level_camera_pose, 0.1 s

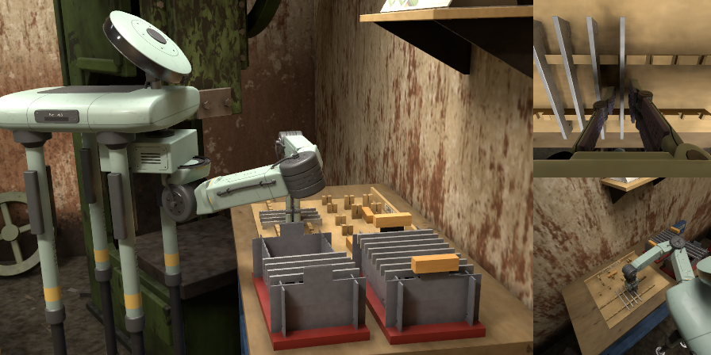R 63 587 1687, 0 100 0, 10 0 -99, 21. Base. Camera 630, -1 26 97, 100 3 0
R516647672500600500510500401021 B500500500

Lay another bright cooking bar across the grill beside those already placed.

R516647672500600500510500401000
